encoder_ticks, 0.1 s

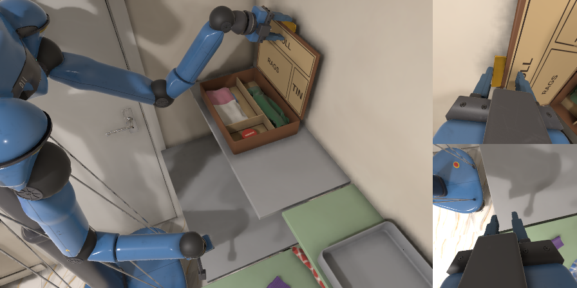R joints 19 -16 104 18 -83 -112, 354 -236 122, 17 27 -95, 98 0 18, 31. L joints -11 52 91 -11 -73 -83, 809 116 704, 94 0 -33, -33 0 -94, 52. Torso joints 839. Base. Camera 303 -669 1196, 20 63 -75, 93 -36 -5
2262,1864,3226,2257,1100,776,31,1924,2638,3083,1924,1218,1104,52,839,0,0,2048

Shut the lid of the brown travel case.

2262,1866,3225,2257,1100,777,31,1925,2639,3077,1925,1215,1104,51,839,0,0,2048
